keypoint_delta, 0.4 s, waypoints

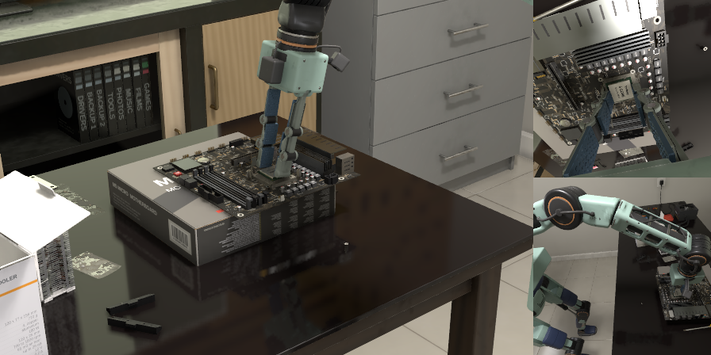R 2 562 1301, -19 98 -10, 61 4 -79, 33. Camera 1416, -1 42 91, 100 2 0

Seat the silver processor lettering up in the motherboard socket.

R499502499503501496497501503
